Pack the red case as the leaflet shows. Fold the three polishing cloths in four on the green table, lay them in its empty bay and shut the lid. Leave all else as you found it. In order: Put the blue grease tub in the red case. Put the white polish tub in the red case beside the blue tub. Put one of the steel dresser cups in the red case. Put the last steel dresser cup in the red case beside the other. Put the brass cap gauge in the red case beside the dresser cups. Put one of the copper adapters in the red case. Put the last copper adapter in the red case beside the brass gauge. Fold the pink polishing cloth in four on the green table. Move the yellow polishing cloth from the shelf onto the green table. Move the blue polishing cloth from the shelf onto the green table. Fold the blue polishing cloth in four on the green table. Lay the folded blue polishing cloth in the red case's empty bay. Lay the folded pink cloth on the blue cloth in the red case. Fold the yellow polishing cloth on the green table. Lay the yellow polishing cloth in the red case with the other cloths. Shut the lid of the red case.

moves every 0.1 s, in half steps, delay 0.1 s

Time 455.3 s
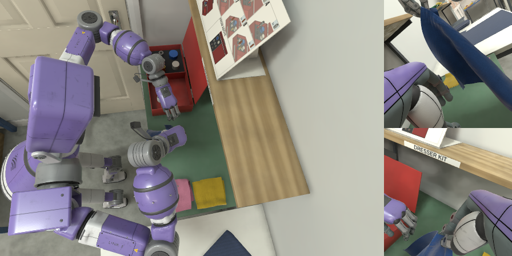C568 R504697318492593535594495534000t515544623i522550626m504547625r488547622e498691228 L498735356513597477452526584037t515479624i521428625m504427625r487427621e420691427

R541500483503524489500
R541500483505524488500
R539500484505524488500
R533500485503520489500
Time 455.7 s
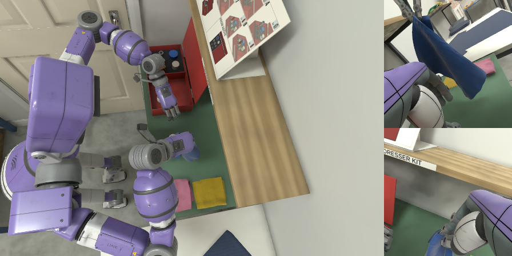C568 R512697315504592538598488518000t515544623i522550626m504547625r488547622e497692226 L498735356513597477452526584037t515479624i521428625m504427625r487427621e420691427

R524500490502516493500
R517500494501512496500e499492498
R510500497
hold
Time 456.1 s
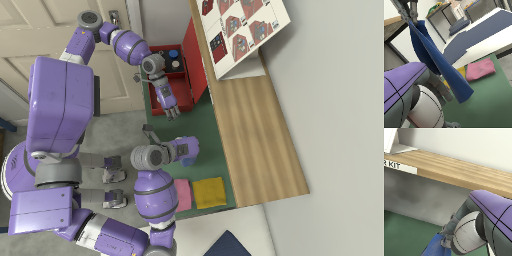C568 R517697313513591538598483508000t515544623i522550626m504547625r488547622e497691225 L498735356513597477452526584037t515479624i521428625m504427625r487427621e420691427

hold
hold
hold
hold
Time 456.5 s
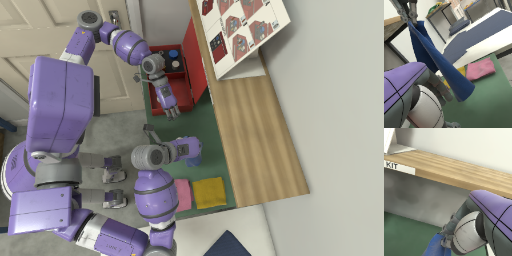C568 R518697313513591538598483508000t515544623i522550626m504547625r488547622e496691225 L498735356513597477452526584037t515479624i521428625m504427625r487427621e420691427

hold
hold
hold
hold
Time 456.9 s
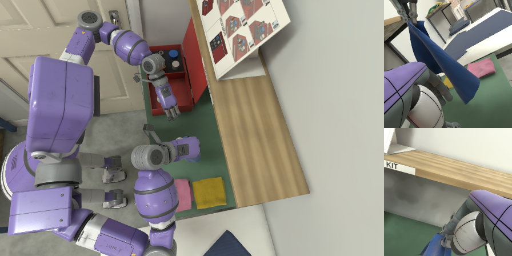C568 R517697313513591538598483508000t515544623i522550626m504547625r488547622e496691225 L498735356513597477452526584037t515479624i521428625m504427625r487427621e420691427

hold
hold
hold
hold
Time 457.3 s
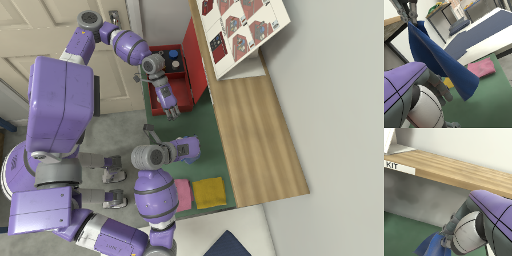C568 R517697313513591538598483508000t515544623i522550626m504547625r488547622e496691225 L498735356513597477452526584037t515479624i521428625m504427625r487427621e420691427

hold
hold
hold
hold
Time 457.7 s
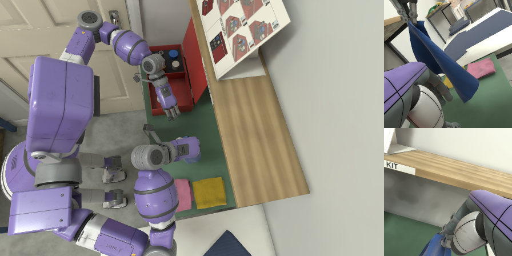C568 R517697313513591538598483508000t515544623i522550626m504547625r488547622e496691225 L498735356513597477452526584037t515479624i521428625m504427625r487427621e420691427

hold
hold
hold
hold
